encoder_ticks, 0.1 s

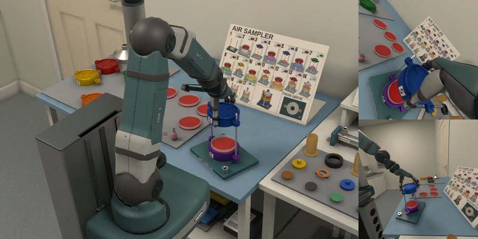R joints -99 14 122 7 -2, -34 496 185, 2 0 -100, -19 98 -1, 96, tips 15 -2 126, 21 114 118, 4 114 122. Torso joints 670. Base. Camera 721 -622 1085, -53 64 -56, 79 61 -6
920,2209,3435,2132,2024,96,15,-2,126,21,114,118,4,114,122,670,0,0,2048

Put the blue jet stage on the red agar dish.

921,2235,3445,2095,2024,85,15,34,126,19,91,124,6,95,124,670,0,0,2048
